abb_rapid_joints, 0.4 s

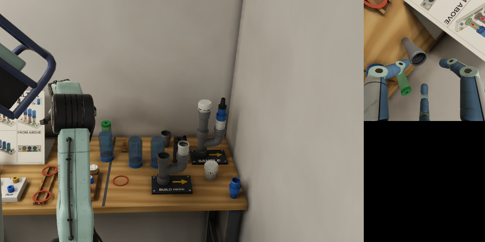R joints -39 11 90 -15 34 11, 508 372 167, 47 33 -82, 67 46 58, 70, tips 0 -43 147, 38 22 147, -38 22 147. Torso joints 85. Base. Camera -528 -415 896, 83 24 -50, 30 -95 4
MoveAbsJ [-39.4,11.0,89.9,-15.5,34.5,11.5], vmax, fine, tool0;
g_MoveTo 70.4;
Set_thumb [0.0,-42.6,147.0];
Set_index [37.6,22.0,147.2];
Set_middle [-37.6,21.9,146.9];
Set_torso [85.0];
Set_base [0.0,0.0,0.0];

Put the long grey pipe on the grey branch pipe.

MoveAbsJ [-39.2,12.2,89.6,-15.6,33.4,11.7], vmax, fine, tool0;
g_MoveTo 70.2;
Set_thumb [0.0,-42.5,147.0];
Set_index [37.3,21.7,147.1];
Set_middle [-37.2,21.7,146.9];
Set_base [-0.1,0.1,0.0];
